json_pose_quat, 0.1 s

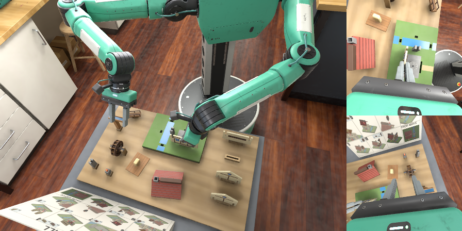R 513 -520 185, 45 -26 -85, -49 -87 0, 43. L 568 -297 91, -19 -39 -90, -90 44 0, 4. Camera 987 -314 848, -57 -1 -82, 11 99 -9
{"right": {"position": [0.513, -0.520, 0.185], "rotation": [0.070, 0.931, -0.246, 0.262], "gripper": 0.043}, "left": {"position": [0.568, -0.297, 0.091], "rotation": [0.190, 0.518, -0.826, 0.118], "gripper": 0.004}}

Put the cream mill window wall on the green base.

{"left": {"position": [0.568, -0.297, 0.086], "rotation": [0.190, 0.518, -0.825, 0.118], "gripper": 0.000}}
